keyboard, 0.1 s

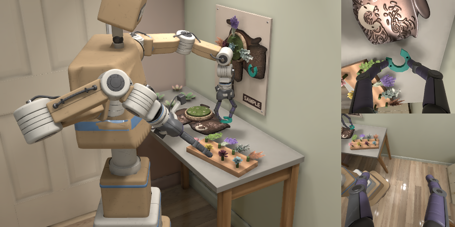R 39 572 1043, 54 74 40, 58 2 -81, 126, tips 0 -74 146, 0 74 147. L 241 887 1875, 2 100 -5, 90 0 43, 42, tips 0 29 146, 0 -30 146. Base. Camera 983, -1 42 91, 100 3 0

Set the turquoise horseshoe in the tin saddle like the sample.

L> a5 r1 w2 e4 x15
